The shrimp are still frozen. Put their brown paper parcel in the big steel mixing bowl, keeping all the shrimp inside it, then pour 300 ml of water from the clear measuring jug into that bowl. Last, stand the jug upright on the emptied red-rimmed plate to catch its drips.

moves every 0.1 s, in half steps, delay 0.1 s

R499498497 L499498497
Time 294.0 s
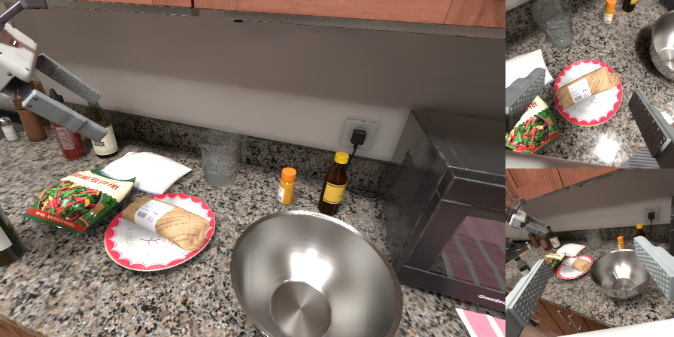C532 R534523239479507598598502521104e549556120 L447542345553573543545518413104e351499301

L498502499500502500500
L500508500500504500500
L501516503499508502500
L503524506498514503500
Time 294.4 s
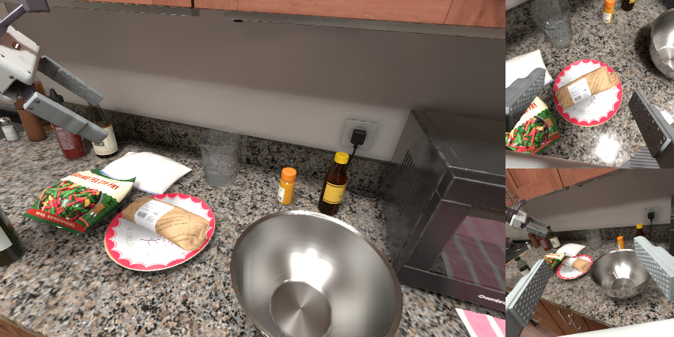C532 R534523239479507598598502521104e550556120 L447544346554574541542518411104e351500301

L505536512497520505500
L505548515499524506500
L506558517498530508500
L508564518498534508500
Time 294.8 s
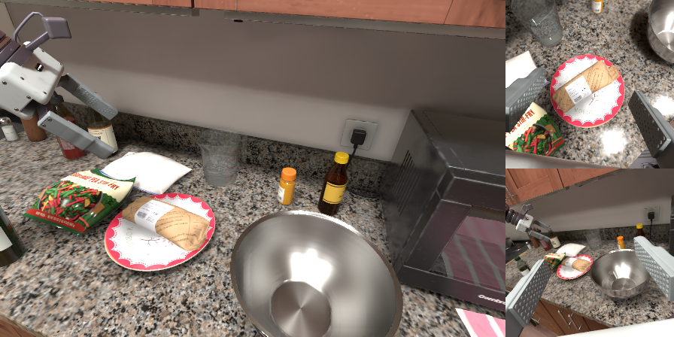C532 R534523239479507597598502521104e550556120 L449553349557577530525518405104e352504305

L507568520497536510500
L507568520497534510500
L507568520497536510500
L507568520495536509500
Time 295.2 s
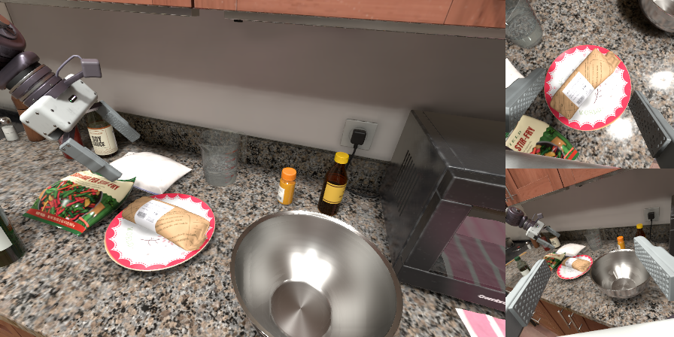C532 R534523239479507598598502521104e550556120 L450568354557581512499516401104e357508312

L505568519495536509500
L505570519497536510500
R498500496 L505566519498534508500
L504558516498532508500
